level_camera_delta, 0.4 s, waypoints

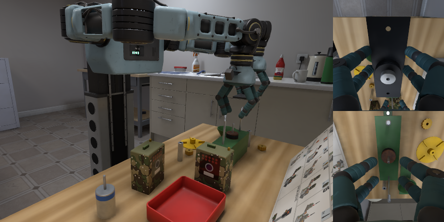R 210 144 572, -1 100 0, -78 -1 62, 34, tips 19 -25 131, 19 25 131, -19 25 131, -19 -25 131. L 322 112 745, 0 100 0, 78 0 -62, 49, tips 18 32 130, 19 -33 131, -19 -33 131, -19 32 131. Base. Camera 298, 1 25 97, 100 -2 0

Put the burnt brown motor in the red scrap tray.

R500568500500500499499t500500500i500500500m500500500r500500500 L500500500500500500485t500476493i500537487m500537487r500464487 B500500500
